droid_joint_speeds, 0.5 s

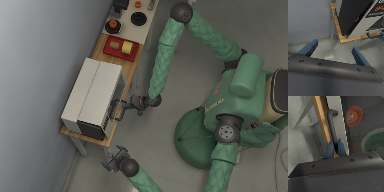R joints 134 0 -129 121 -130 54 48, 681 178 52, 77 20 -61, 63 -3 78, 14. L joints 65 87 -48 119 -86 65 4, 679 499 156, 57 -30 -77, -47 -88 0, 110. Torso joints 470. Base. Camera 538 779 1768, 3 -38 -93, -97 -22 6

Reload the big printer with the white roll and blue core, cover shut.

[-0.08, -0.01, -0.05, -0.07, -0.09, 0.01, 0.01, 0.92, 0.00, 0.00, 0.00, 0.00, 0.00, 0.00, 0.00, 0.00, -0.001, 0.000, 0.000, 0.000]
